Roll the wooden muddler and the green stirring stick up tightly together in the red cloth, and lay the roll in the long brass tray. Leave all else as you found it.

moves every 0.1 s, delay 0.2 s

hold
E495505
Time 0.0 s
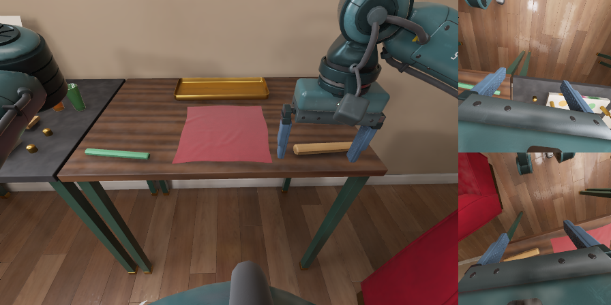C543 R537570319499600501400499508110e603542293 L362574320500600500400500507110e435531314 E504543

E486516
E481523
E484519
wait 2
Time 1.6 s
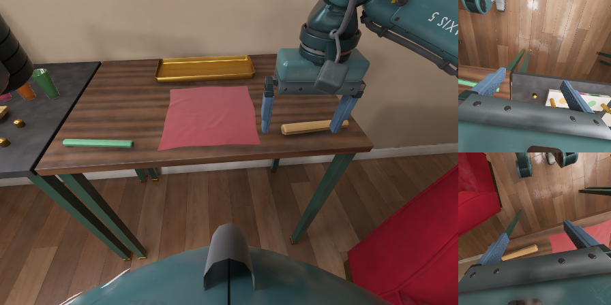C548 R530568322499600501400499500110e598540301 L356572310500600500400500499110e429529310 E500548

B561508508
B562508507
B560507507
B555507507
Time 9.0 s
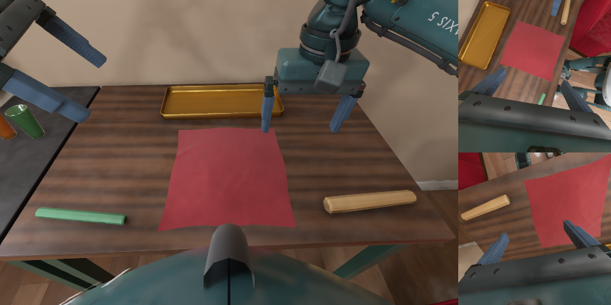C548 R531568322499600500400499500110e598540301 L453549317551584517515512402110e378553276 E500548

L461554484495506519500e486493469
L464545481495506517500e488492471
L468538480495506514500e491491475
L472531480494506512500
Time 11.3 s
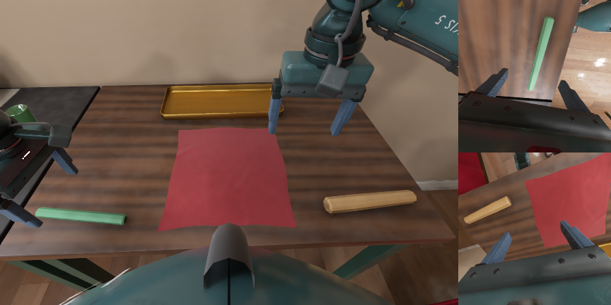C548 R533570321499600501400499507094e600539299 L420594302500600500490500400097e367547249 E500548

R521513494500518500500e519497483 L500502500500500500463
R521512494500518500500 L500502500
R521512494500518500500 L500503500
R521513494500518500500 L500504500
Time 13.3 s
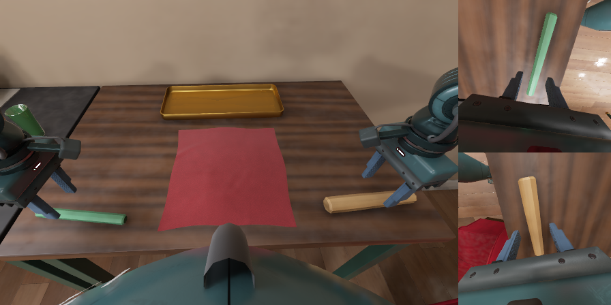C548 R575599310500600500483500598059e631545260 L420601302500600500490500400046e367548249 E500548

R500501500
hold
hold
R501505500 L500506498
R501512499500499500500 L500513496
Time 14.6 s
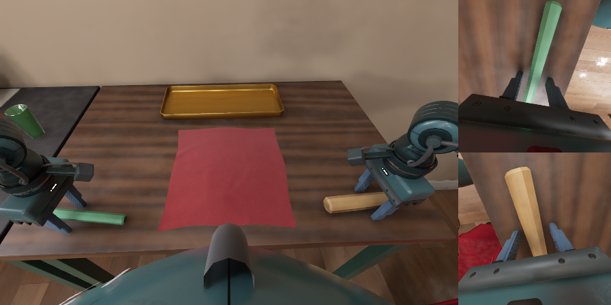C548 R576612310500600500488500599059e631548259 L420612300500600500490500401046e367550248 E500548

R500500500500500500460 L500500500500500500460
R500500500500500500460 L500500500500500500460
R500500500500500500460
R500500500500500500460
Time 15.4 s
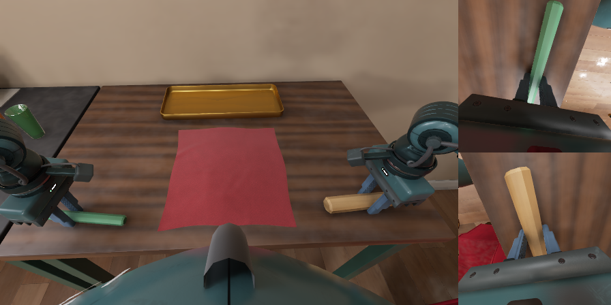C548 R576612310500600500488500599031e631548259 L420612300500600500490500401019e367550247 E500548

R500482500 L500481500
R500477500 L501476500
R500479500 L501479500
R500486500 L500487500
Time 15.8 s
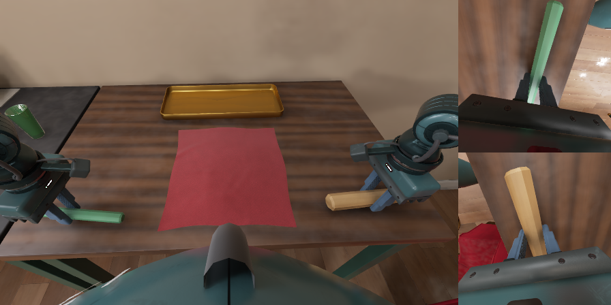C548 R576607310500600501488499599031e631547259 L420608300500600500490500401019e366549247 E500548

R500493500 L500494500
L500498500
hold
hold
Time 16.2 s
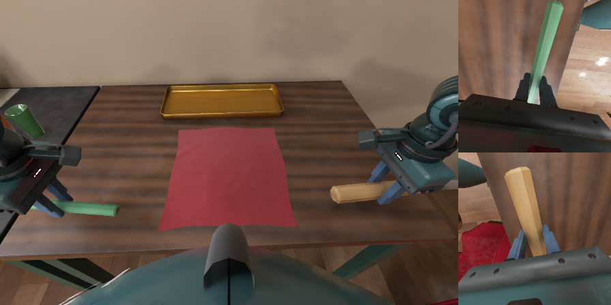C548 R576601310500600500488500599031e631546258 L420602300499600500490500401019e366548247 E500548

R492500503 L501500503
R482500507 L502500506
R469500512500501499500 L503500512500499500500e502504511
R459499515 L504500517500498500500e505505518
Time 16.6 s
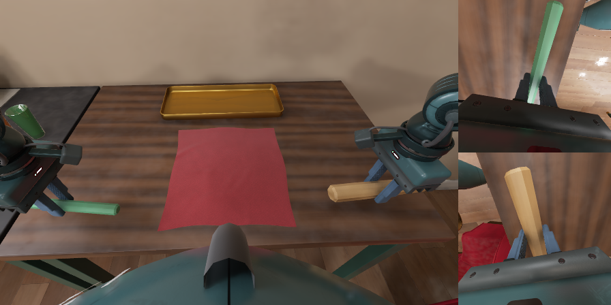C548 R573601311500600500488500599031e630546260 L421602301499600500490500401019e366548248 E500548

R454499517500502500500e474504546 L506499522500498500500
R453499517e469504545 L507499525500498500500
R453499517501502500500e467502542 L507499527501498500500
R452500517 L508500527501498500500
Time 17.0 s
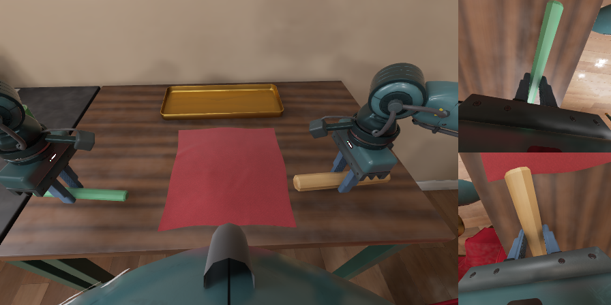C548 R556601317500600500491500600031e622548277 L423602309499600500492500400019e368551255 E500548

R452499517500502500500 L508499527500498500500
R452498518 L508499528500498500500
R452499518501502501500 L507499528500498500500
R453499517 L507499527500498500500
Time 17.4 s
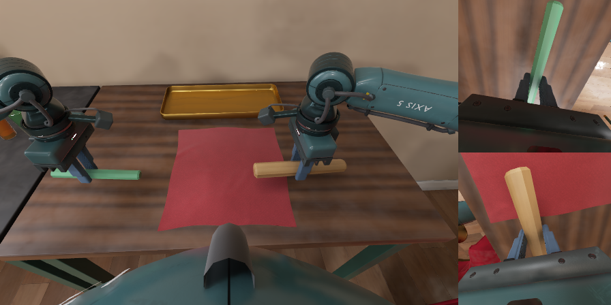C548 R535600324501600499493501600031e606549295 L426601321499600500495500400019e373555266 E500548

R453499517501501500500 L508499527501498500500
R453500517500502500500 L508500527501498500500
R454503517 L507499527501498500500
R458507516501502501500 L507499526500498500500
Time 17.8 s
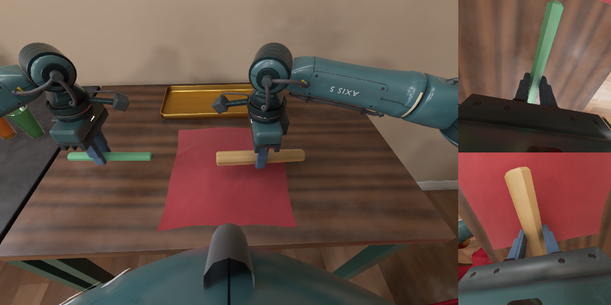C548 R511600333501600500496500600031e582550308 L430601334499600500499500400019e381558278 E500548

R470515511 L507499523500498500500
R483522506 L506499519
R493523503 L504499513501499500500
R498519501500500500515 L502499508
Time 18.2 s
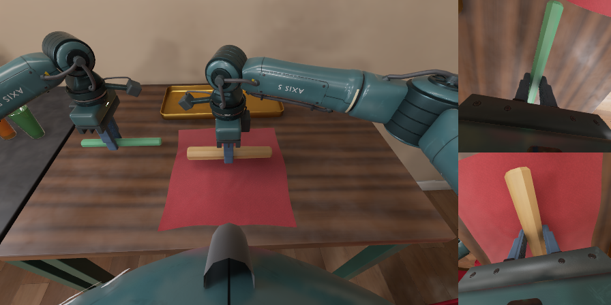C548 R498605337500600500498500600031e569551311 L433600344499600500501500400019e386559284 E500548

hold
L500500501
L500500500
hold
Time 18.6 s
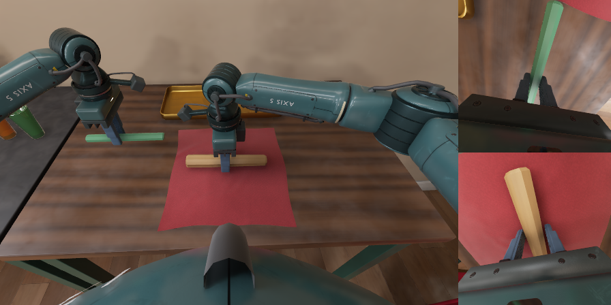C548 R497611338500600500498500600045e567555311 L433600347499600500502500400019e388559287 E500548

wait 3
R500491500 L509500501
R502482501 L520500501
R510471504 L535500501
R520467506 L546500501
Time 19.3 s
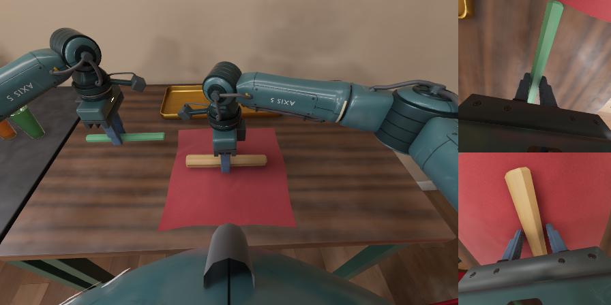C548 R497610338500600500498500600046e567554311 L435600347500600500502500400019e389559288 E500548

R532473511 L552501502e529498523
R542484514 L552501502e531494523
R546490515 L552500502e533496521
R547492515 L552500501
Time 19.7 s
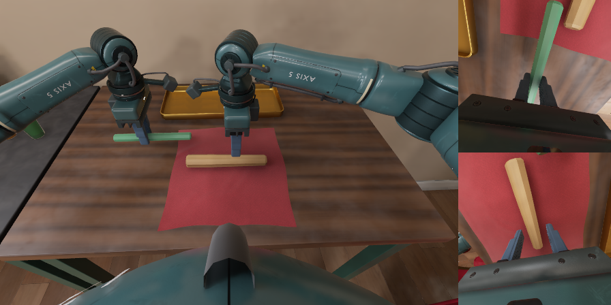C548 R506598341500600500498500600046e574548310 L453600347499600500502500400019e399560296 E500548

R547492516 L553501502
R546491516 L552501502
R546491516 L551503502
R546492516 L546507502
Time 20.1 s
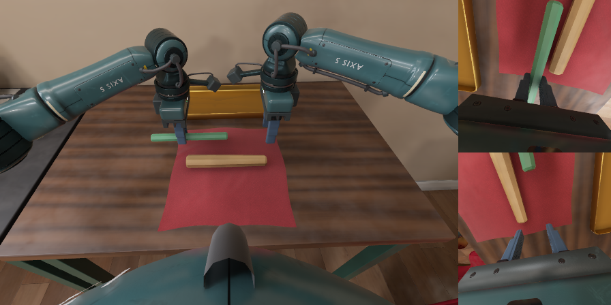C548 R526594347500600500498500600046e588546306 L476601348499600500502500400019e415559305 E500548

R547492516 L534515501
R544492515500500500500 L519522500
R534493512 L508524500
R522496508 L502520500500500500515
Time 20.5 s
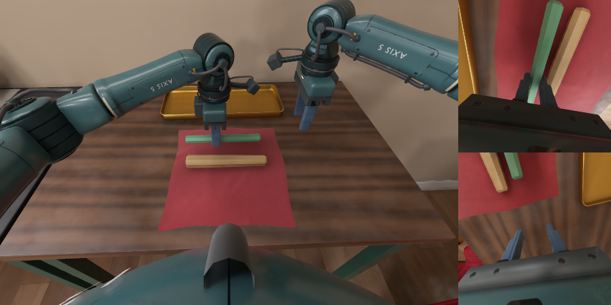C548 R546590354500600500498500600046e598544301 L495604348499600500502500400019e431559309 E500548

R510498504 L500511500500500500509
R503499501 L500502500
hold
hold
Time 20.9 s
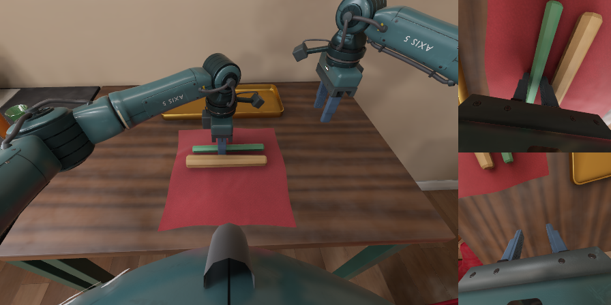C548 R557588358500600500498500600046e601543299 L497612348500600500502500400028e433563308 E500548

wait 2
R494503502 L500492500
R486505505 L499483501
R474510509 L494472506
R465513513 L486469512
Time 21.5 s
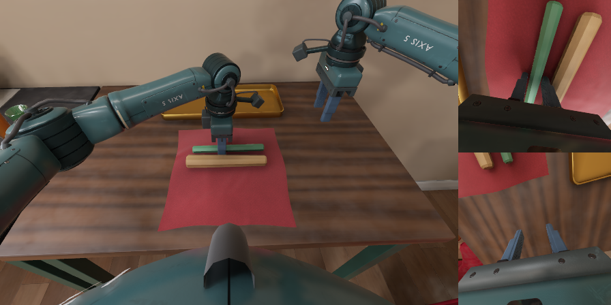C548 R556588358500600500498500600046e601543299 L497611348500600500502500400028e433562309 E500548

R460515515 L475478521
R459515515 L467493527
R459515515 L463501530
R460515515 L463503530
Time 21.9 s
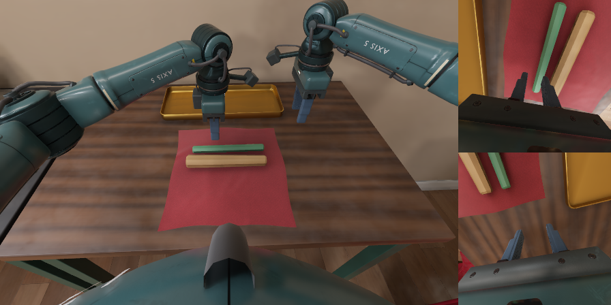C548 R542593363500600500498500600046e589545306 L491600353499600500502500400028e430556310 E500548

R466519513 L467508527
R474522509501500500482 L473514522
R485521505 L484517513
R495517502 L494517505
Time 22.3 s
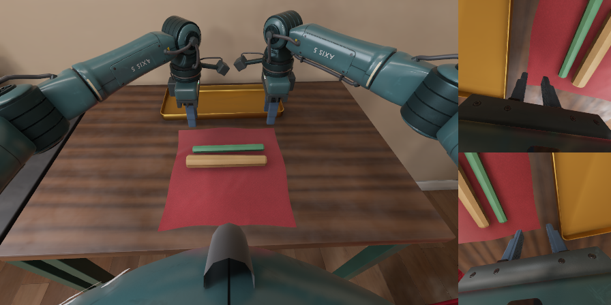C548 R526601369500600499498501600046e572548311 L476601366500600500502500400028e427554309 E500548

R500510501 L499510501
L500503500
hold
hold
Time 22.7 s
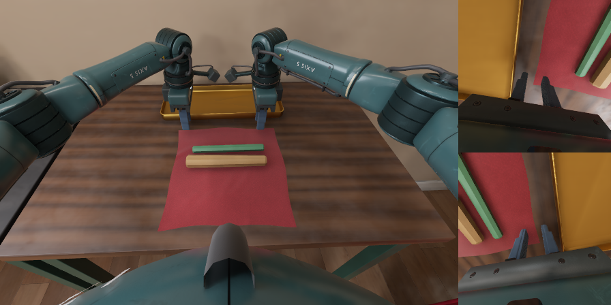C548 R522608371500600500498500600028e567551311 L472608370499600500502500400028e427556309 E500548

hold
hold
R500506498 L500506496
R500512497 L500511492
R500514497 L500514493
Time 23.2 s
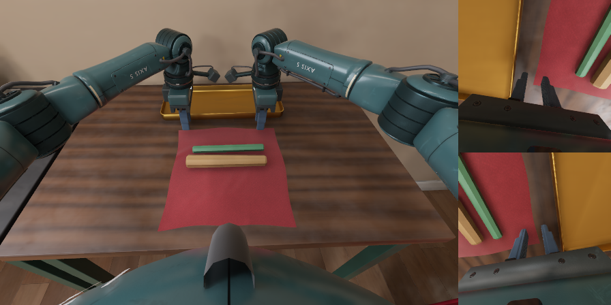C548 R522608371500600500498500600028e567551311 L472608370499600500502500400028e427556309 E500548

R500512499 L500513497
R500508500 L500509499
R500506500
hold
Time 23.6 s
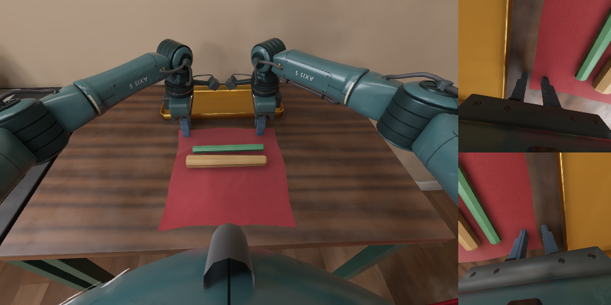C548 R521613370500600500498500600028e568553311 L472612368500600501502501400028e425559308 E500548

hold
R500505498500500500497 L500505498500500500497
R500505497500500500489 L500504496500500500489
R500505497 L500504496
R501505498500500500492 L500504498500500501491
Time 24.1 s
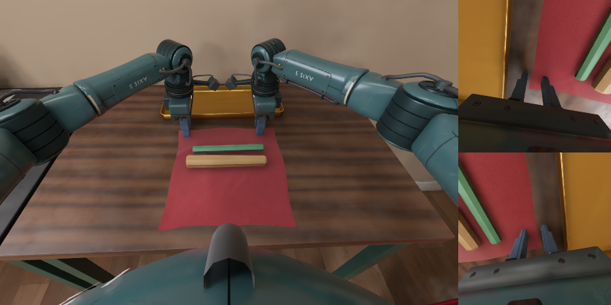C548 R521613370500600500498500600025e568553311 L472612367500600501502501400027e424559308 E500548

R500505497 L500504497
R500505497500500499495 L499504497500500500495
R500505496 L499504497
R501505498 L500504498
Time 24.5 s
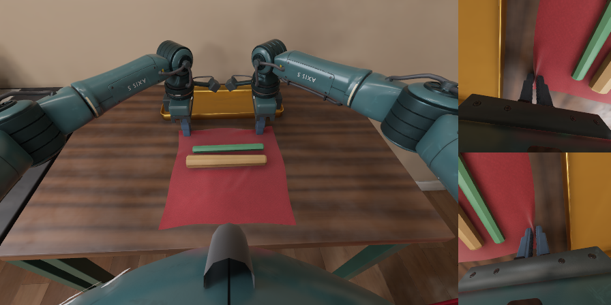C548 R521613369500600500498500600008e569554311 L472612366499600501502501400009e423559308 E500548

R501505498
hold
hold
hold
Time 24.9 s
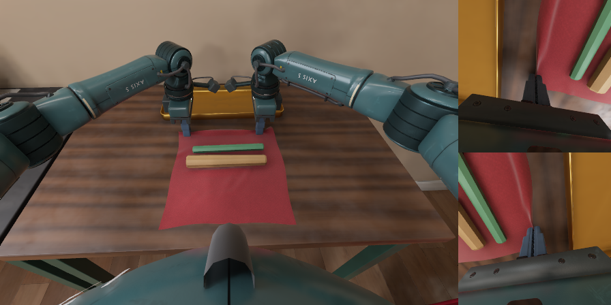C548 R521612368500600501498499600002e570554311 L472612365500600501502501400002e422560307 E500548

R501498495 L499498496
R501491490 L500490491
R500481484 L500480485
R500476478 L501476480e486496496
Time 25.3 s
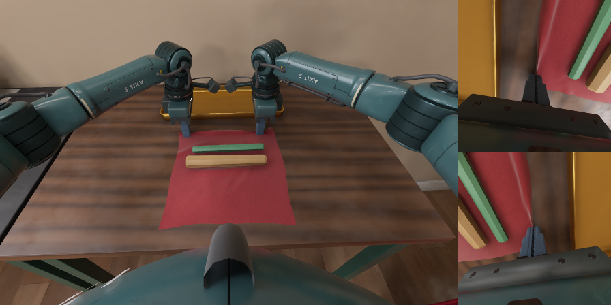C548 R522611365500600500498500600002e572553310 L472611362500600500502500400002e420559306 E500548

R501478472 L501478474e485499495
R501483468 L501483468
R501490464 L501489464
R500496462 L501496464e482499492
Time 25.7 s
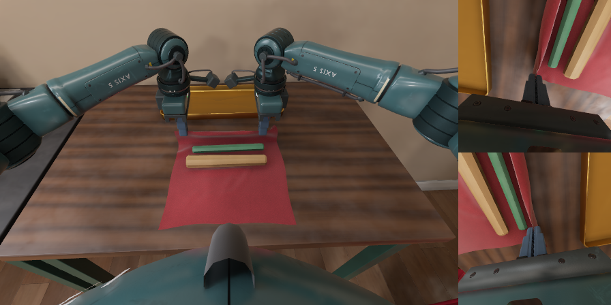C548 R522603356500600501498499600002e579550309 L472602354500600501502501400002e416558305 E500548

R501501464 L501501466e485495494
R501504468 L501504469e487497494
R500506471 L501506472
R500507473 L501508474
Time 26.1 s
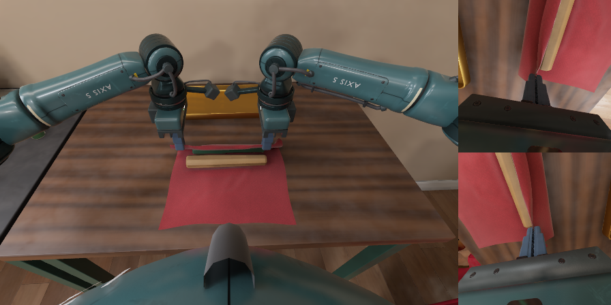C548 R522601340500600501498499600002e588550306 L472600338500600501502501400002e408558302 E500548

R500507477 L501507477
R501507481499500500516 L501506481499500500516
R501505488 L500505488
R500503493 L500503494
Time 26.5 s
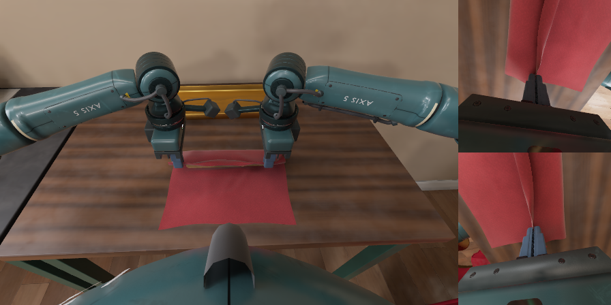C548 R522604330500600501498499600002e592552303 L473603328500600501502501400003e403559299 E500548

hold
L500501499
hold
hold
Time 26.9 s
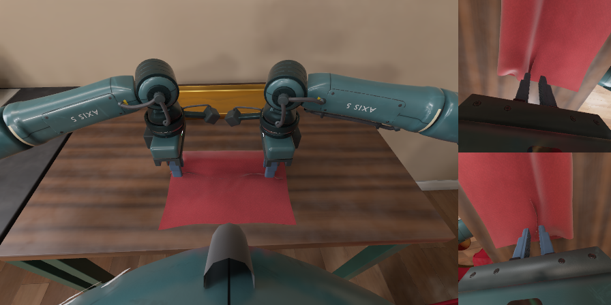C548 R522605327500600500498500600018e593553303 L473604325500600500502500400018e402560298 E500548

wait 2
R500495496 L500495496
R501490489 L501489490
R501489479 L501488481
R501491470 L501491471e493488498
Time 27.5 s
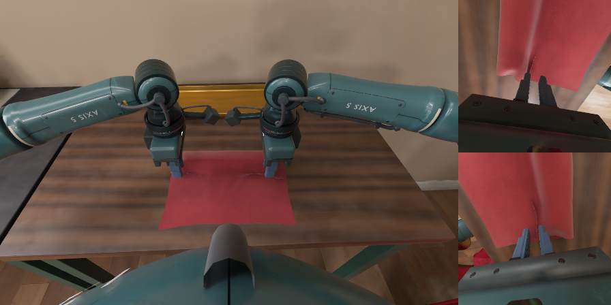C548 R522604326500600500498500600018e593553302 L472604324500600500502500400018e402560298 E500548

R501495462 L501495463e491488497
R501500457 L502500458
R501509460 L501509461
R501515468499500500510 L501515469500500501510
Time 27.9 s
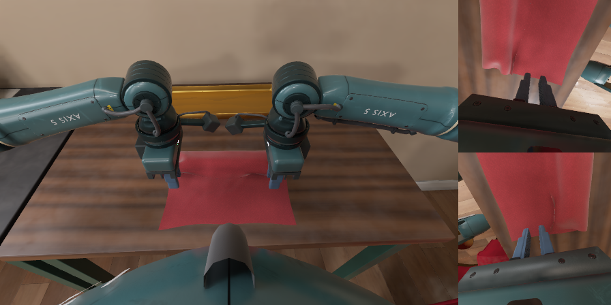C548 R523600314500600501498499600018e596552301 L473600312500600500502500400018e399556297 E500548

R500517479 L501517480
R500515488 L500515488
R500508495 L500508495
L500503499
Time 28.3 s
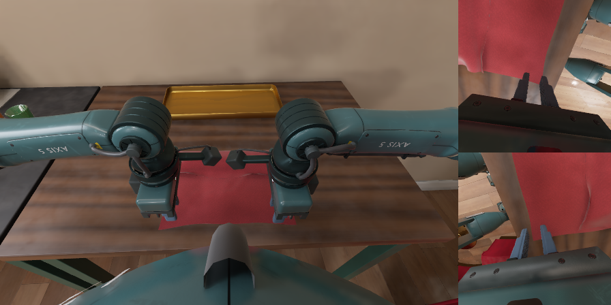C548 R523606300500600500498500600028e598555300 L473605299499600501502501400027e398560296 E500548

R500500500
hold
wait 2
R500506502 L500506497
R500512504 L500512494
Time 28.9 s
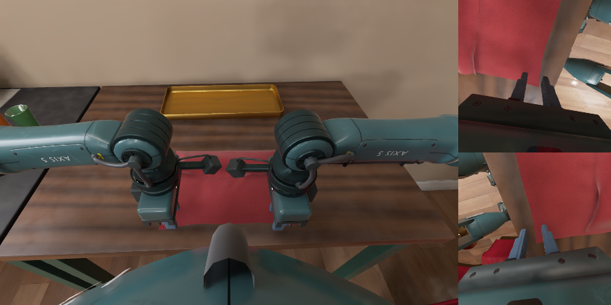C548 R523608299500600500498500600028e598557299 L473607298499600500502500400028e398561295 E500548

R500514503 L500514495
R500513502500500500497 L500513497500500500497
R500508502500500500507 L499508501
R500505502500500500492 L499504502499500500492
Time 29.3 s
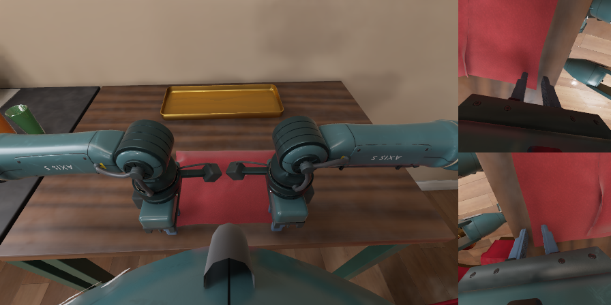C548 R523612300500600500498500600028e598559299 L473611296499600500502500400028e398563294 E500548

R500505503 L500504503
R500505504499500500485 L500504502499500500491
R500505502 L499504503499500500492
R501505501498500500495 L499504503499500500495
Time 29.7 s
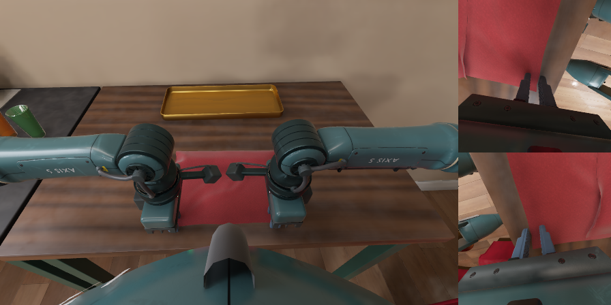C548 R523613301500600502498498600017e598559299 L473612297500600501502501400017e398564294 E500548

R501505502499500499495 L499504503
R501505501 L499504504
R501505501
R501505501499500500500
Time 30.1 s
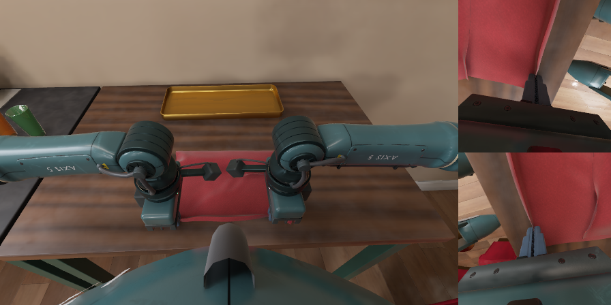C548 R523612303500600501498499600002e598559299 L473612298500600501502501400002e398564294 E500548

hold
hold
hold
hold
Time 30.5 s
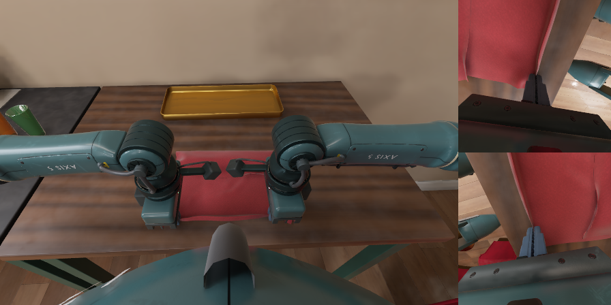C548 R523612303499600501498499600002e598559299 L473612299500600501502501400002e398564294 E500548

R501499503 L499497503
R501491506e498490503 L499489506
R500482511 L500480513
R499476517 L500475520
R499474527 L499474530
R500475536 L499475538
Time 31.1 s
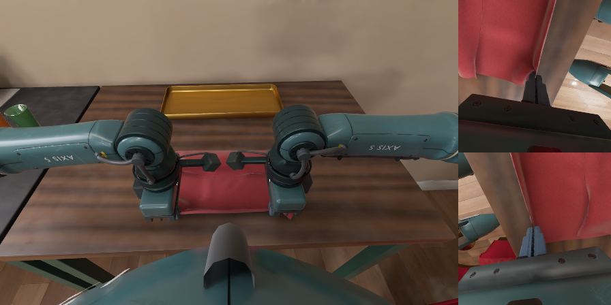C548 R523608305500600500498500600002e598555300 L473607301500600500502500400002e398561295 E500548

R499479541 L499479543
R499483543 L499484545
R499489545 L498490548
R499495546 L498495549
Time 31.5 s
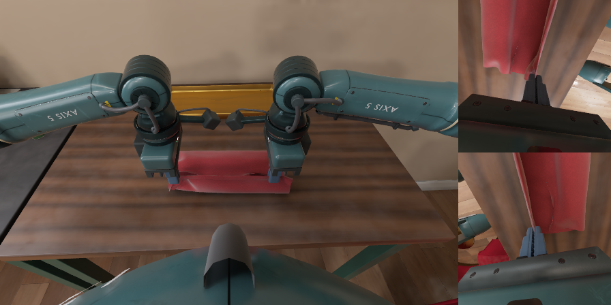C548 R523598319500600500498500600002e595550302 L473597317499600500502500400002e400555298 E500548

R499500547 L498500547
R499504546 L498504546
R500509542 L498510543
R500513537 L498513540
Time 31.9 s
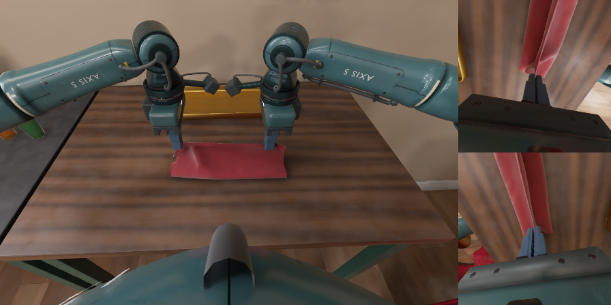C548 R522595339500600499498501600002e589547305 L472594337499600500502500400002e406552302 E500548

R500517532 L498516535
R500518527 L498517529
R500516520 L499517521
R500513513501500500518 L499514514501500500518
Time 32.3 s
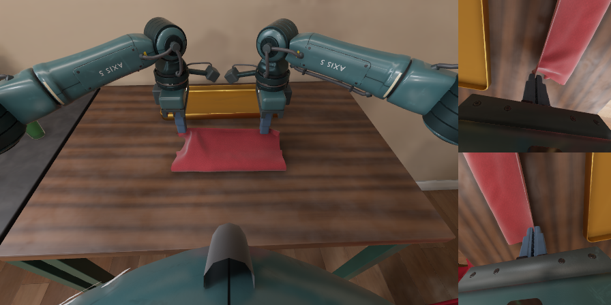C548 R522600355500600499498501600002e580548309 L472599354500600500502500400002e414552306 E500548

R501509506 L499510506
R500505500 L500505500
hold
R500501499 L500501499
